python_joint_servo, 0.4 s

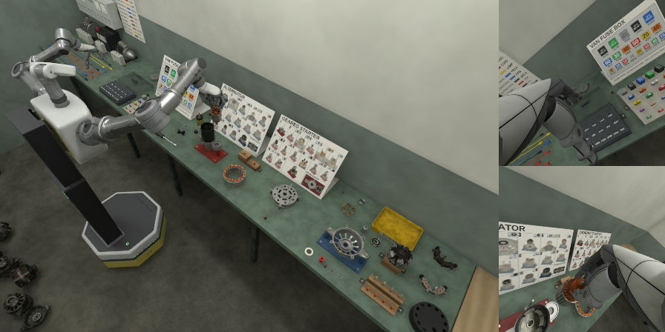R joints 128 89 -114 91 -98 85 -107, 595 -480 360, 1 0 -100, 61 -80 1, 19, tips 16 33 134, 26 67 136, 6 69 135, -11 47 60. L joints -9 86 44 138 87 -89 42, 432 456 306, 0 0 -100, -100 0 0, 104, tips 9 10 133, 25 -112 135, 6 -113 135, -11 -113 131. Torso joints 700. Base. Camera -186 -1386 1254, 50 42 -76, 66 -75 2
right.servo_j([2.236, 1.555, -1.993, 1.595, -1.706, 1.482, -1.861])
right.gripper.move(0.019)
right.move_thumb(0.016, 0.033, 0.134)
right.move_index(0.026, 0.067, 0.136)
right.move_middle(0.006, 0.069, 0.135)
right.move_ring(-0.011, 0.047, 0.060)
left.servo_j([-0.164, 1.493, 0.762, 2.401, 1.522, -1.557, 0.739])
left.gripper.move(0.104)
left.move_thumb(0.009, 0.010, 0.133)
left.move_index(0.025, -0.112, 0.135)
left.move_middle(0.006, -0.113, 0.135)
left.move_ring(-0.011, -0.113, 0.131)
torso.move(0.700)
base.move(0.000, 0.000, 0.000)

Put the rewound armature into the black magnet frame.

right.servo_j([2.257, 1.496, -1.973, 1.710, -1.674, 1.555, -1.696])
right.gripper.move(0.004)
right.move_thumb(0.019, 0.067, 0.119)
right.move_index(0.022, 0.048, 0.128)
right.move_middle(0.006, 0.052, 0.127)
left.servo_j([-0.165, 1.491, 0.760, 2.404, 1.519, -1.555, 0.740])
torso.move(0.701)
